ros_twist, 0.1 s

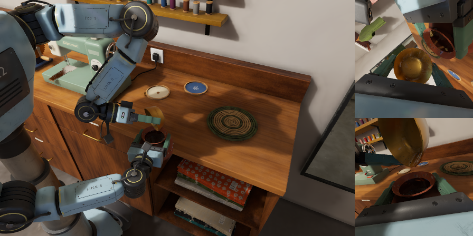R 387 215 125, -5 100 -5, 100 5 0, 90. L 389 207 208, 86 38 -35, -52 62 -59, 89. Camera 622 -334 742, -20 72 -67, 96 27 0

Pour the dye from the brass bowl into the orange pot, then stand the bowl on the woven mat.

right_twist: {linear: {x: 0.000, y: 0.000, z: 0.000}, angular: {x: 0.00, y: 0.00, z: 0.00}}
right_gripper: {position: 0.081}
left_twist: {linear: {x: 0.000, y: 0.000, z: 0.000}, angular: {x: 0.00, y: 0.00, z: 0.00}}
left_gripper: {position: 0.079}
